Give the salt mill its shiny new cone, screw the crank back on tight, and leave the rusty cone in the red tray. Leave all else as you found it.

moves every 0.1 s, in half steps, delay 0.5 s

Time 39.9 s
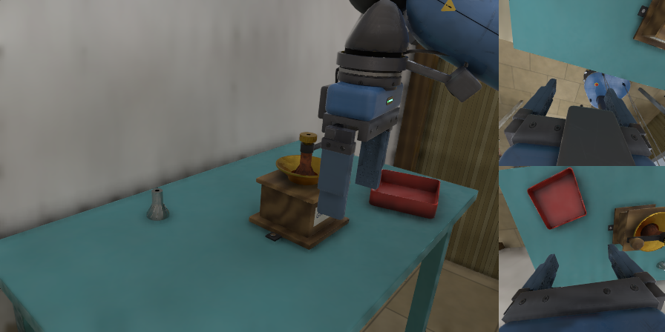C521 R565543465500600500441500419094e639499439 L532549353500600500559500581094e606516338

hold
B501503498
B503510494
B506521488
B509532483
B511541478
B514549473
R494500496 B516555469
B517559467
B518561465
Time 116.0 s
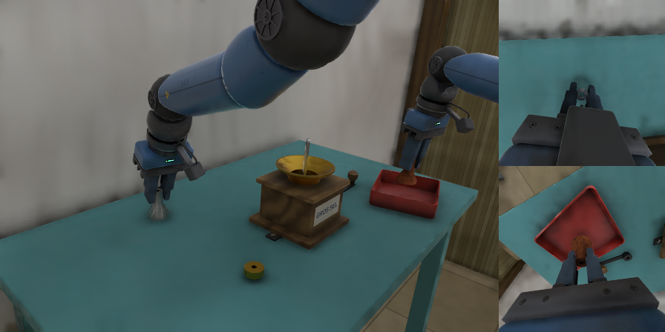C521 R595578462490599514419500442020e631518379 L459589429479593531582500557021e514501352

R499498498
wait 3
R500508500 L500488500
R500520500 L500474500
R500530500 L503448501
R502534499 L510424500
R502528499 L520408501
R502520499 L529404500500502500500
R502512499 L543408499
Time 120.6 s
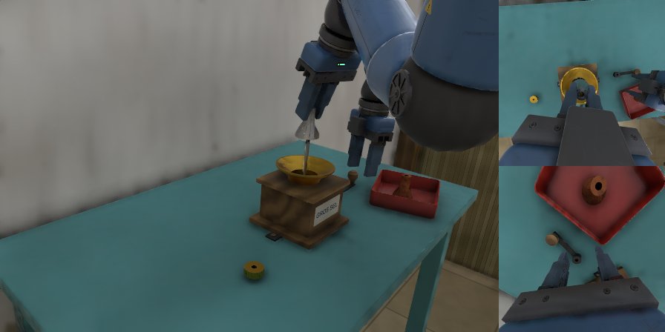C521 R566582461496600500546502411050e614512397 L529543429479593532584500554021e545515335

R487502499502486499500
R492502498500492500500
R496500501500494500500
R497498499
hold
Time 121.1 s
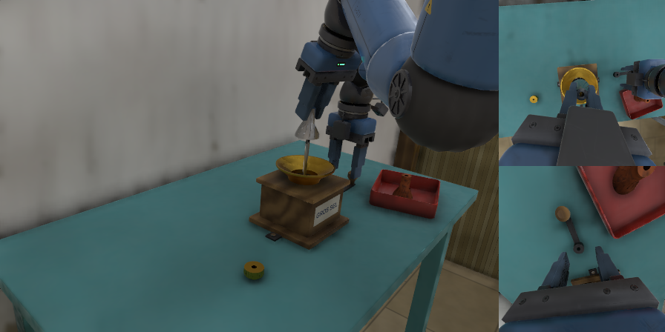C521 R557584462500600500571500429050e607509402 L529543429479593532584500554021e545515335

hold
hold
hold
hold
hold
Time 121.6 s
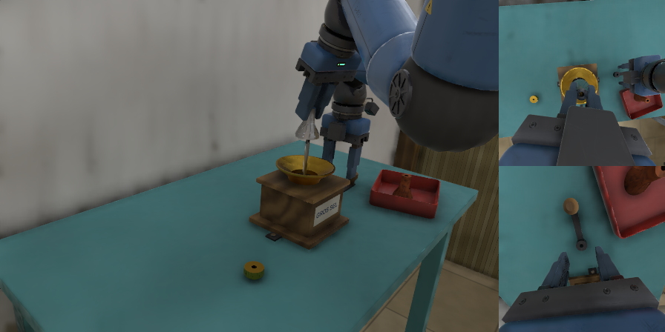C521 R555584461500600500575500434050e606508402 L529543429479593532584500554021e545515335

R501512502 L499504498
R501526502500498500500 L501510497
R501540502500496500500 L502514499
R500548500500494500500 L500520500
R501542502 L498534501
R499530503500498500460 L497540502
R499518503500498500460 L498544501
R500510500500498500460 L498544501
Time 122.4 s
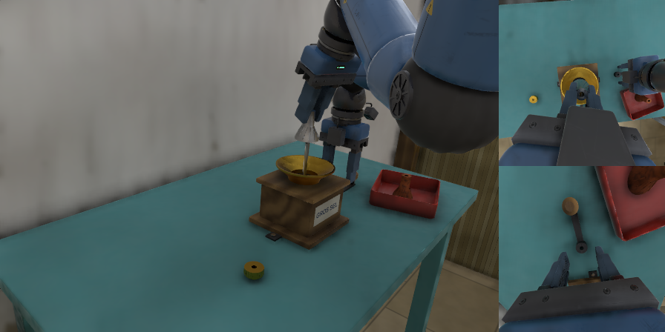C521 R556589462500600500576500435050e605507404 L529545428480593531584500554021e545515334

R499504498501500502460 L497542502
R499500498500500500472 L497538502
R500500500 L498530504
R499500503500500500500 L498522504
L498512504
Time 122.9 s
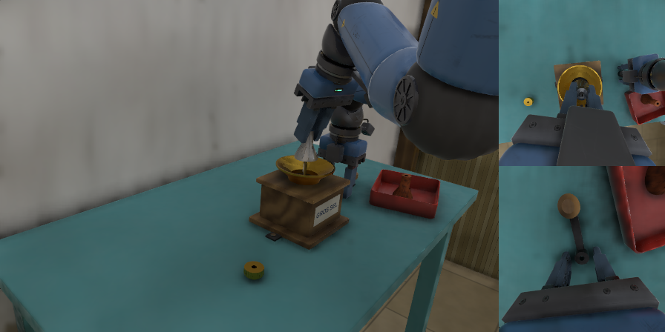C521 R556597462500600500578500437028e603504407 L529557428480593531584501554021e545516331

L498506504
L498502504
hold
hold
R498502501
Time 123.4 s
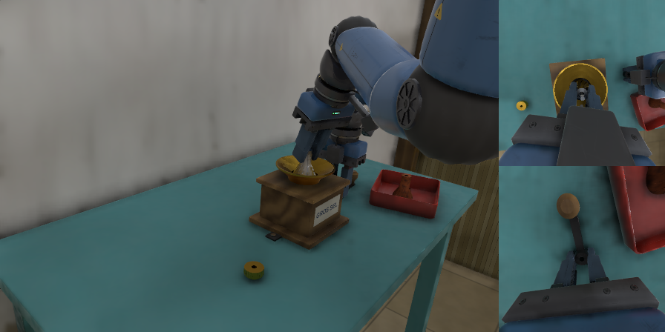C521 R556597462500600500578500437024e603505407 L529564428480593531584500554021e545516330

hold
L498500501
hold
hold
hold
L500498500
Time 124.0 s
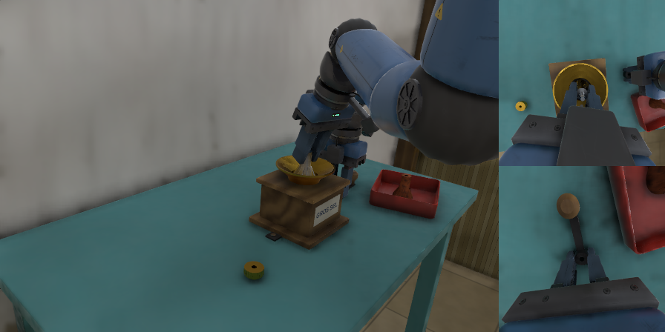C521 R556597462500600500578500437024e603504407 L530564428479593532584500554021e545516330

hold
hold
hold
hold
hold
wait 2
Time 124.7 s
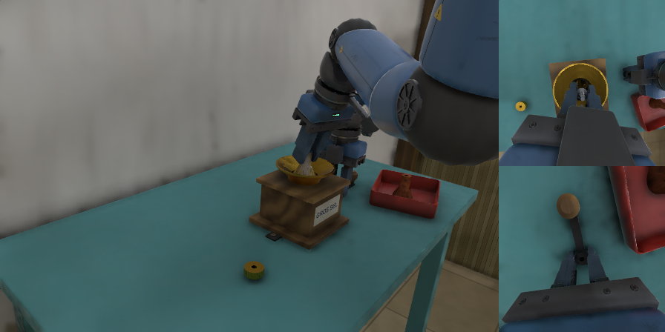C521 R556597462500600500578500437024e603504407 L529564428479593532584500554021e545516330

L500500500500500500520
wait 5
L500498500
L498488501
R500498500 L498476504
R500490500 L499458503
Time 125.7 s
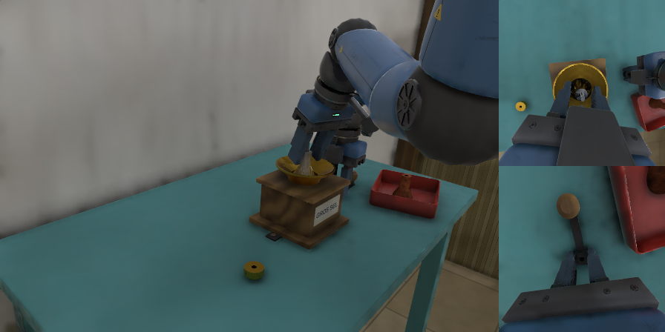C521 R556597462500600500578500437024e603504407 L529564428479593532584500554041e545516330

R500476500 L500442500
R499452498 L499434498
R498428497 L499434496499498498515
R496412491500502500500 L492448481498494497500
R490404485 L481468462498486497500
R483402478 L469486441494476495500
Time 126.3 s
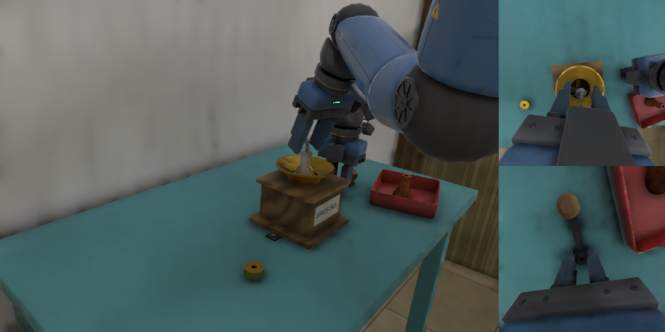C521 R556595462500600500578500437024e604506406 L529555429479593532584500554041e545516332

R478404471499502498500 L459498426492468491500
R471412462 L457510420492466491500
R463420453 L461518422492464491500
R454432440500502500500 L464528426492464491500
R448446431 L467538431492464491500
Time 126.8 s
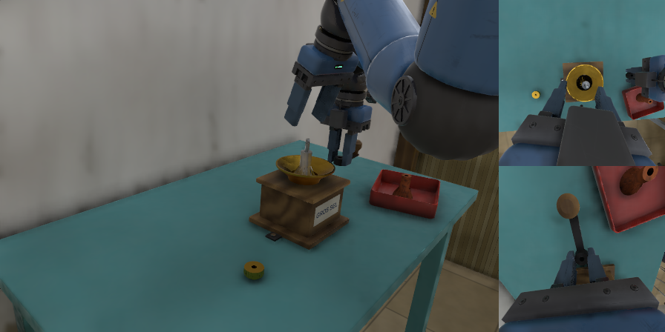C521 R554571459499600501577501437024e608510399 L525544421479594527578499562056e544516330

R446464425497502499500 L471546437492464491500
R444478425 L474552445493464490500
R449492433500502500500 L479556456495466489500
R458502446 L484558462497466488500
R473510465 L486560466498464489500
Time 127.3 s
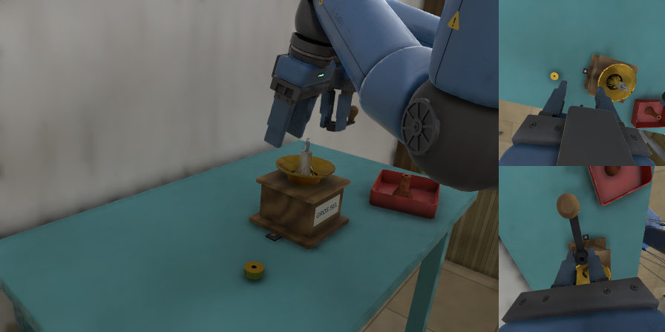C521 R543551445500600501576501435024e604510395 L515550400481597513553499585056e544518319

R486512480 L489564469498464489500
R495510489 L492570474499466488500
R498508497 L491574477498466489500
R500506500 L494566480498470489500
L495554486500476493500
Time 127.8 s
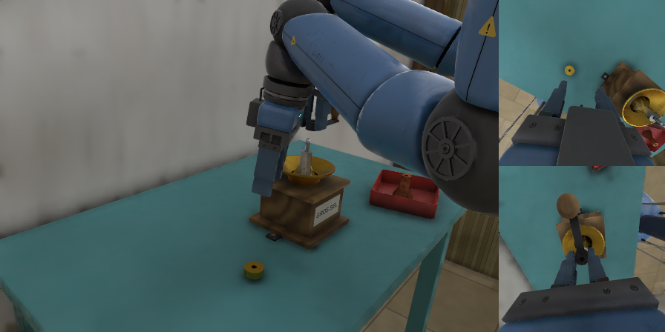C521 R531550429500600500575500434024e599509390 L509566388489599504521499598056e544519312

L497540492499484496500
L499524496501490497500
L499512498501494497500
L499508498
L500502500
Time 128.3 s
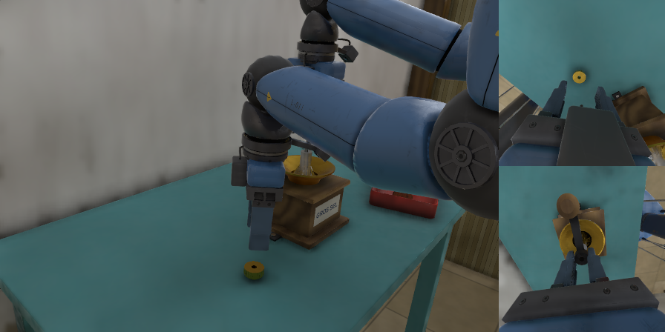C521 R530552427500600500575500434024e599509389 L507584382498600500492500600056e544519311

hold
hold
hold
hold
R500504500 L500508500
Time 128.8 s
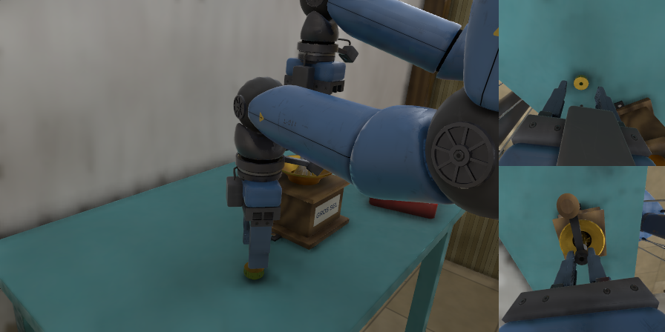C521 R530552427500600500575500434024e599509389 L507588381500600500487500599056e544519312

R500512500 L500520500
R502518499 L500530500
R502520499 L500534500
R499522498 L500528500
R499520498 L500518500500500500460
R500516500 L499510498500500500460
R500510500 L499506498500500500460
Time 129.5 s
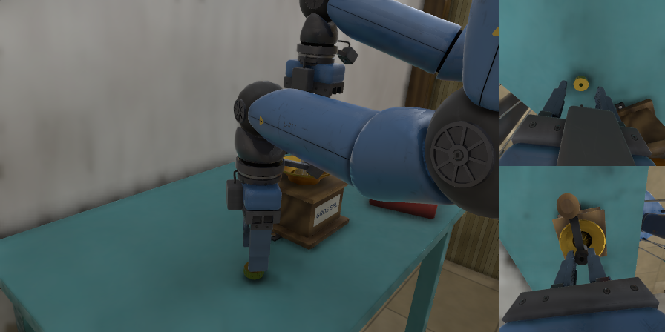C521 R530554427500600500575500434024e599509389 L507591381500600500487500599056e544519312

L500504500
L500502500500500500460
L500500500500500500469
hold
hold
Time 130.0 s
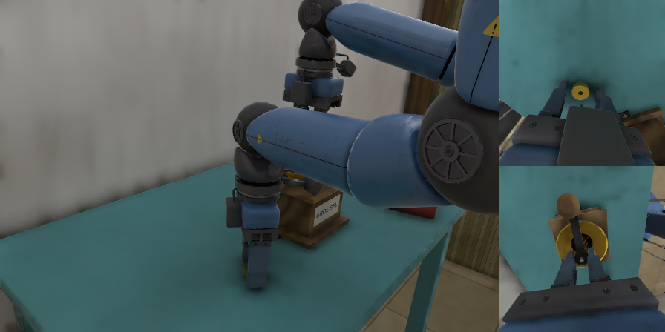C521 R530559427500600500575500434024e600510389 L507597381500600500487500599052e543519313

hold
R500500500500500500520
hold
hold
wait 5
R500494500 L500494500500498500500
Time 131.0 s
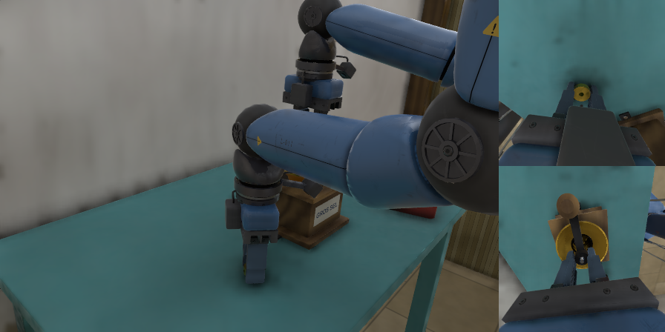C521 R530559427500600500575500434028e600510389 L507597382500600500487500599029e543519313

R500482500 L502482499500494500500
R500464500 L501460502500486500500
R500448500 L502438503500476500500
R506444505 L505424507500470500500
R517450515 L508418512500466500500
R533464533 L510420518498464501500
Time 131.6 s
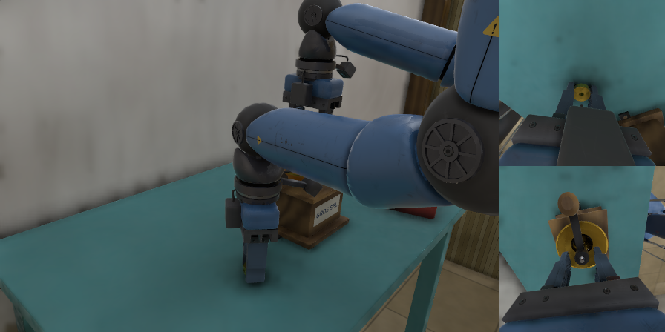C521 R530558427500600500575500434044e599510389 L507596381500600500485500599029e543519313

R550482555 L511424524498464501500
R564494568 L513430530500464500500
R565500574 L517436532499464498500
R565500577 L520442537499464498500
R568500577 L522446543500464500500
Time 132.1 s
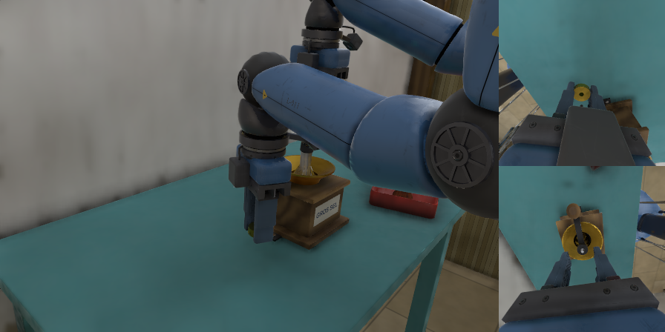C521 R533545431500600500575500434044e599509391 L508576384500600500458500591029e544519312

R570498573 L525452551500464500500
R572500570 L530458557500464500500
R566500561 L533466562500464500500
R553500553 L536472570500464500500
R539500539 L538478576502464499500
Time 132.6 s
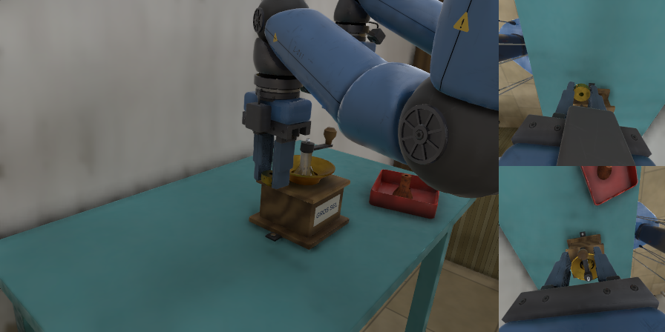C521 R551544451500600500575500434044e606509398 L513559394500600500429500571029e541518321

R524500525 L541486581502464499500
R513498515 L538494573502466499500
R508498509 L531500559500472500500
R505498504 L523506540500478500500
L514508524503486501500
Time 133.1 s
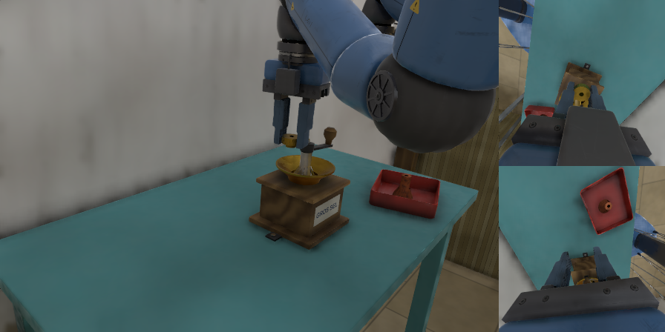C521 R567544467500600500575500434044e611509404 L522550412500600499410500543029e539514337

R500500500 L506510513503492501500
L503508505500496500500
L501506502
hold
hold
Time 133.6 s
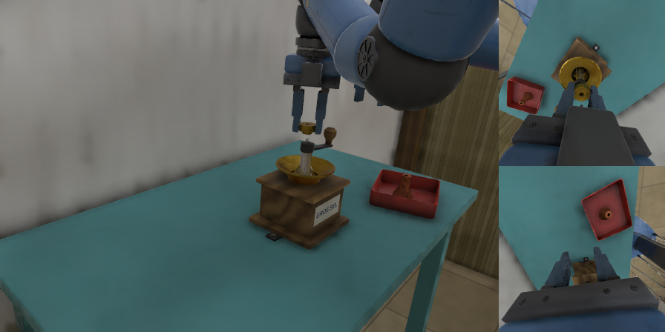C521 R569544469500600500575500434044e611508405 L530550426500600500402500520029e541509349

hold
hold
hold
L499498498
hold
hold
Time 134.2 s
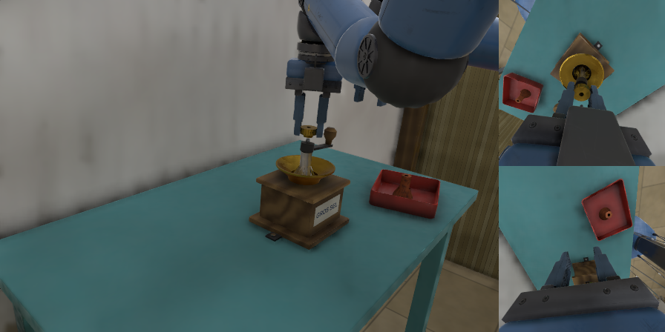C521 R569544469500600500575500434044e611508405 L530552427500600500402500518029e541509350

hold
L501504497
L501508497
L500508500
L500508500
L500506500
L499508498
hold
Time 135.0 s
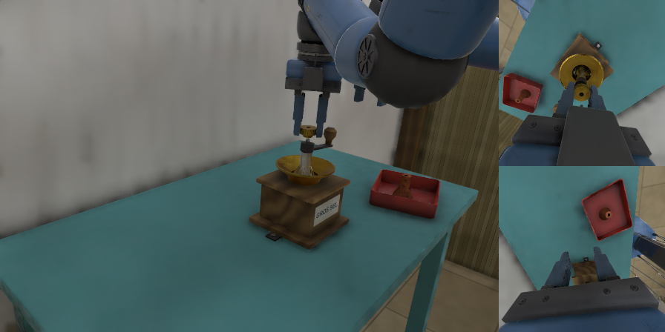C521 R569544469500600500575500434044e611508405 L530553427500600500402500518029e541509349

hold
hold
L497502499500546500500
L497502499500592500500
L497502499500610500500
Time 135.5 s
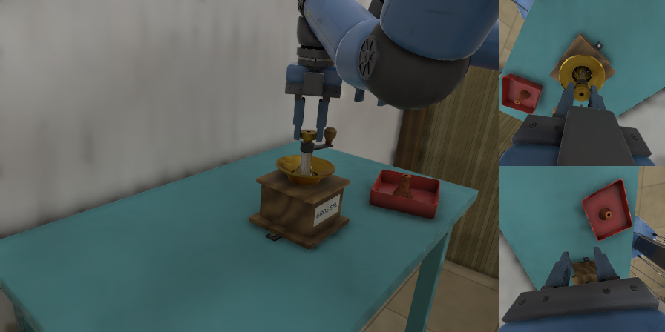C521 R570544469500600500575500434044e611508405 L530554427500600500402500518029e541509349

L497502499500610500500
L497502499500612500500
L496502501500612500500
L496502501500612500500
L496502501500612500500
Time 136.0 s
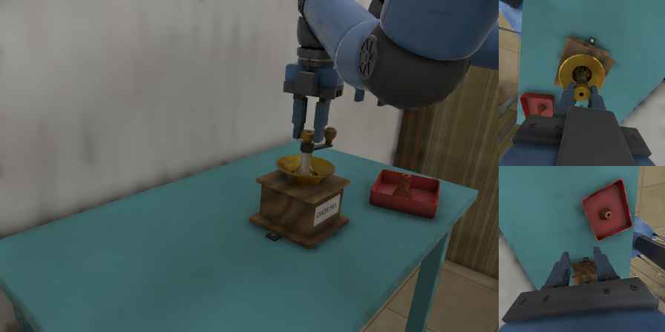C521 R569544469500600500575500434044e611508405 L530554427500600500425500566029e541509349

L496502501500612500500
L496502501500612500500
L497502502500612500500
L497502502500612500500
L497502502500612500500
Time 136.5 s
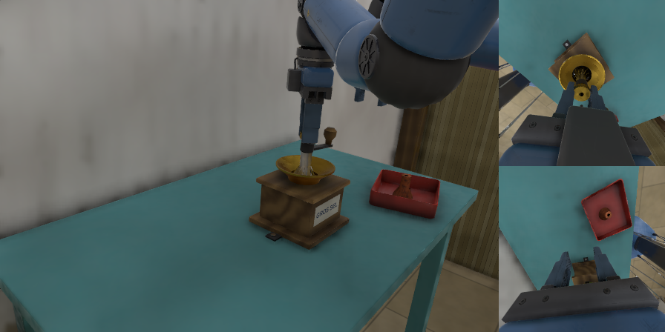C521 R570544469500600500575500434044e611508405 L530554427500600500520500598029e541509349

L498502501500612500500
L498502501500612500500
L498500501500612500500
L498500501500612500500
L498500501500612500500
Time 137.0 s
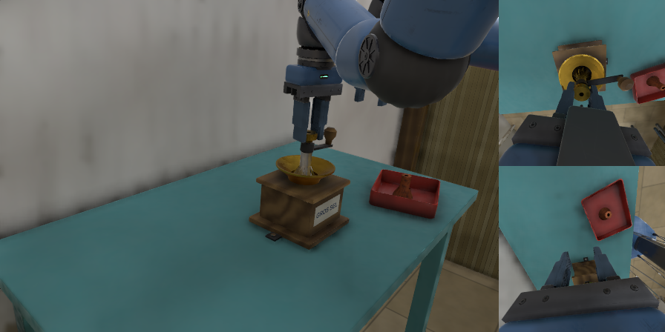C521 R569544469500600500575500434044e611508405 L530554427500600500595500532029e541509349

L498498501500612500500
L498498501500612500500
L500498500500612500500
L500498500500612500500
L500496500500612500500
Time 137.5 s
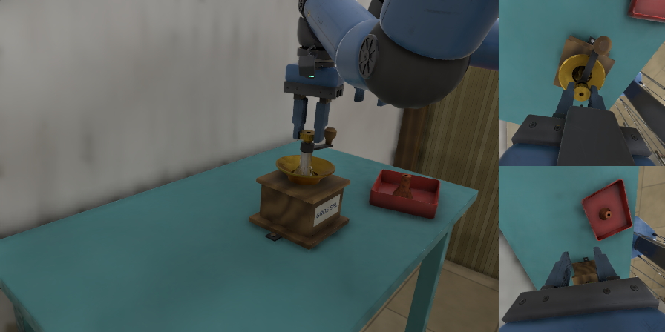C521 R569544469500600500575500434044e611508405 L530554427500600500575500434029e541509349

L499496498500610500500
L499496498500610500500
L499494498500606500500
L499494498500588500500
L499494498500564500500
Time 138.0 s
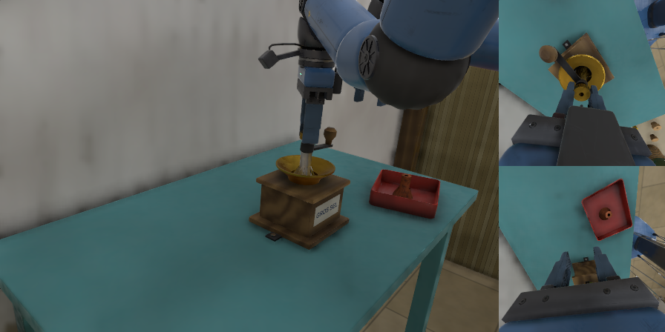C521 R569544469500600500575500434044e611508405 L530554427500600500480500402029e541509349

L499494498500534500500
hold
hold
R501498497 L499496498
L499498498500500500512
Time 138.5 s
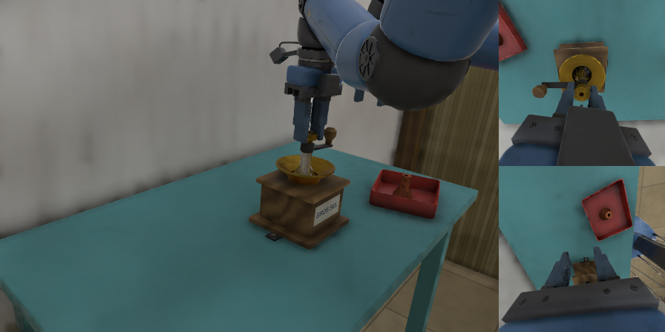C521 R569544469500600500575500434044e611508405 L530554427500600500412500452029e541509349

hold
hold
hold
hold
hold
L502500499500492500500
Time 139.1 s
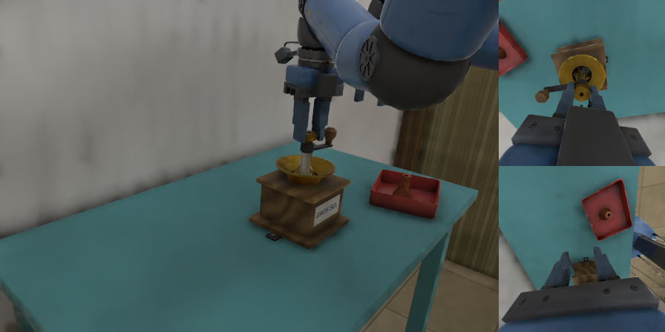C521 R569544469500600500575500434044e611508405 L530554427500600500410500457029e541509349

L502500499500452500500
L500500500500412500500
L500500500500394500500
L500500500500390500500
L500500500500388500500
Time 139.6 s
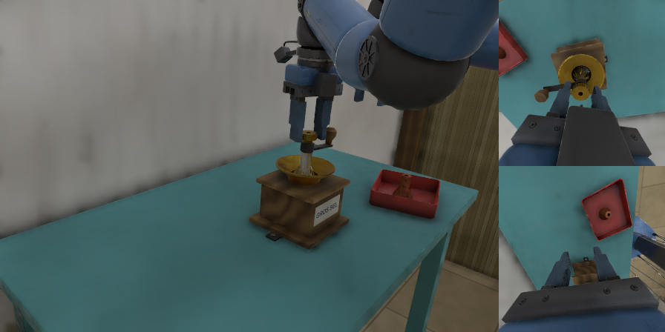C521 R569544469500600500575500434044e611508405 L530554427500600500410500456041e541509349

L500500500500388500500
L500498500500390500500
L500498500500390500500
L500500500500390500500
L500500500500388500500
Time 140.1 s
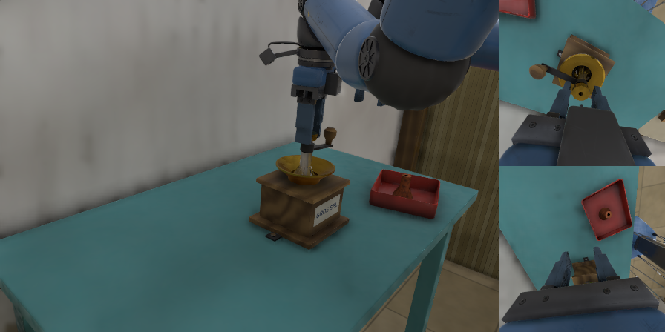C521 R569544469500600500575500434044e611508405 L530554427500600500475500403041e541509349

L500498500500390500500
L500498500500390500500
L500500500500390500500
L502500499500390500500
L502500499502388499500
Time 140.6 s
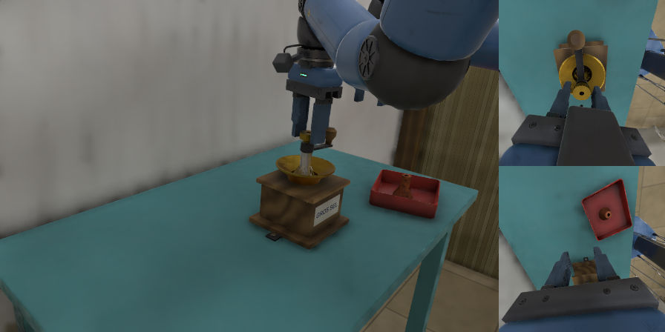C521 R569544469500600500575500434044e611508405 L530554427500600500571500430041e541509349

L500500500502388499500
L499500498500390500500
L500498500500390500500
L500498500500390500500
L500500500500390500500
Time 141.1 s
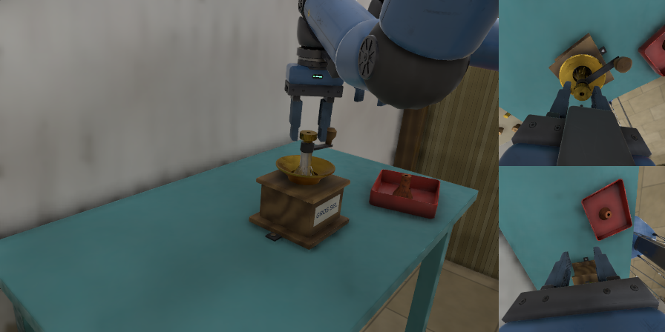C521 R569544469500600500575500434044e611508405 L530554427499600500596501526041e541509349

L500500500500390500500
L500500500502388499500
L500500500502388499500
L500500500500390500500
L500498500500390500500
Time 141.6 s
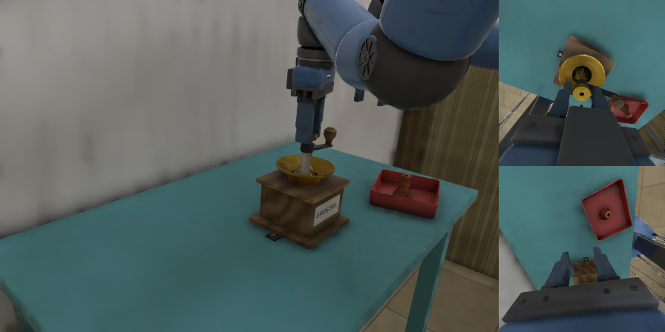C521 R569544469500600500575500434044e611508405 L530554427500600500525500597041e541509349

L500498500500394500486
L500500500500412500500
L500500500500436500500
L502500499500466500500
hold
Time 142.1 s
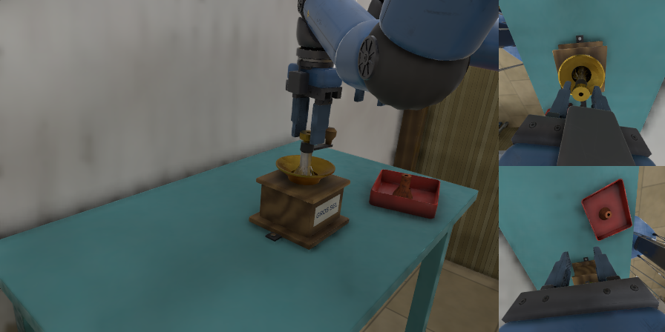C521 R569544469500600500575500434044e611508405 L530554427500600500429500570041e541509349

hold
hold
hold
L497498499500546500500
L497498499500594500500
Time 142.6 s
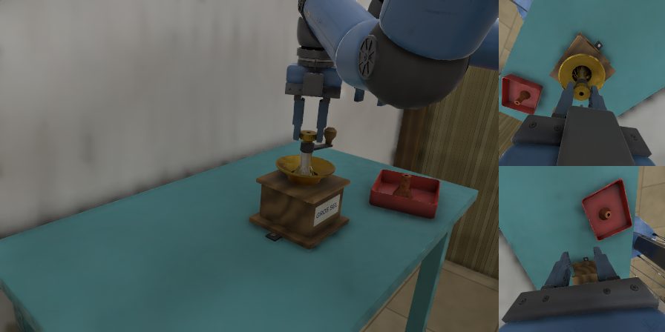C521 R569544469500600500575500434044e611508405 L530554427500600500402500517030e541509349

L497498499500610500500
L497498499500610500500
L497498499500612500500
L497500499500612500500
L497500499500612500500
L497500499500612500500
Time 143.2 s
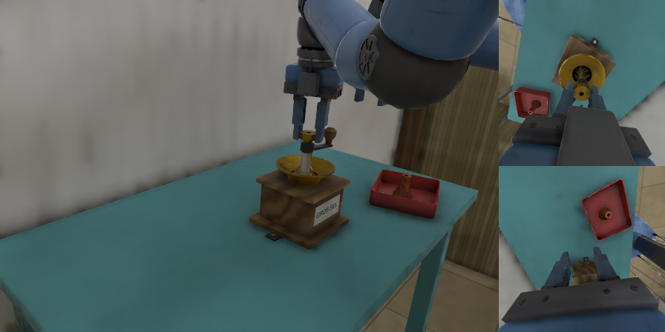C521 R570544469500600500575500434044e611508405 L530554427500600500419500558030e541509349

L497500499500612500500
L497500499500612500500
L498500501500612500500
L498500501500612500500
L498500501500612500500
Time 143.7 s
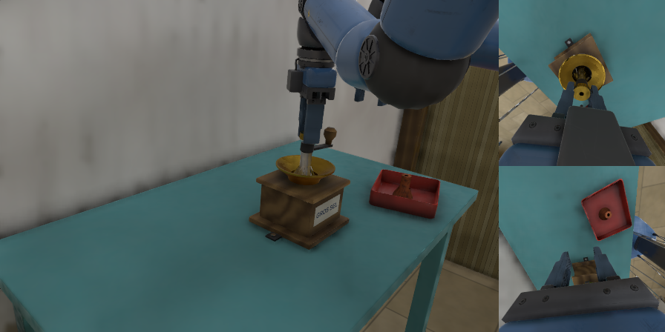C521 R570544469500600500575500434044e611508405 L530554427500600500509500600030e541509349

L498500501500612500500
L498500501500612500500
L498500501500612500500
L498500501500612500500
L498500501500612500500
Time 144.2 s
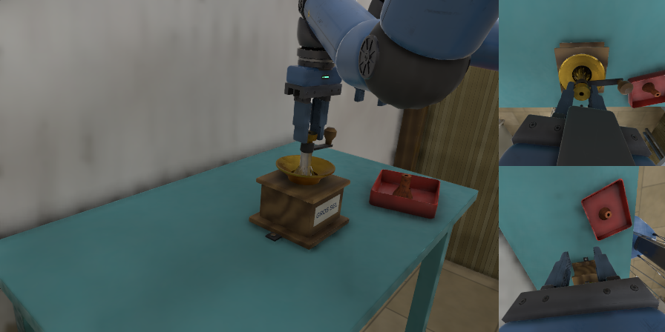C521 R569544469500600500575500434044e611508405 L530555427500600500591500542030e541509349

L498500501500612500500
L498500501500612500500
L498500501500612500500
L498500501500612500500
L498500501500612500500
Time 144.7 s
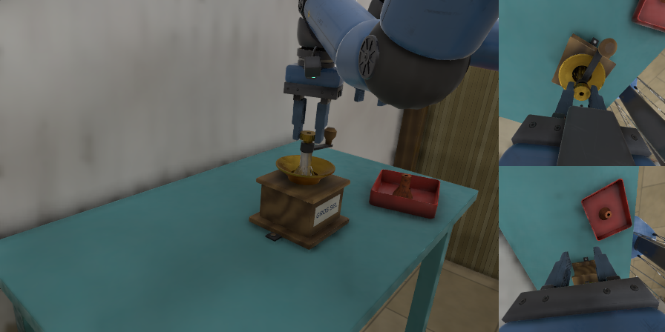C521 R569544469500600500575500434044e611508405 L530555427500600500581500442030e541509349

L498500501500610500500
L498500501500610500500
L498500501500608500500
L498500501500588500500
L498500501500564500500
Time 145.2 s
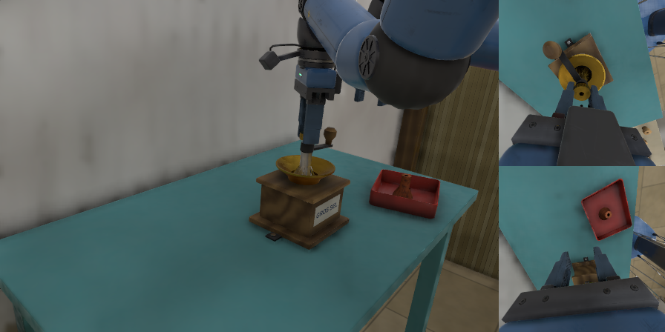C521 R569544469500600500575500434044e611508405 L530555427500600500490500401030e541509349

L497500499500534500500
L497500499500512500500
hold
hold
L498500501500500500511
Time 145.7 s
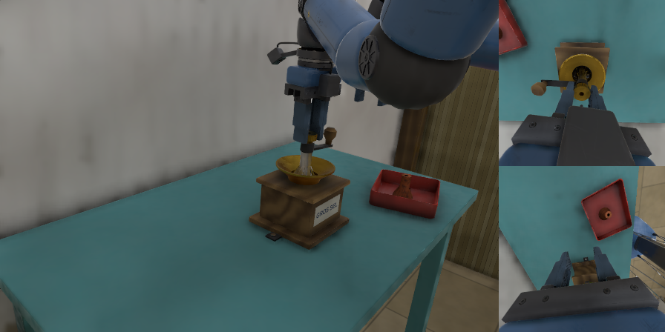C521 R569544469500600500575500434044e611508405 L530555427500600500415500448030e541509349

hold
hold
hold
hold
hold
L501498497500492500500
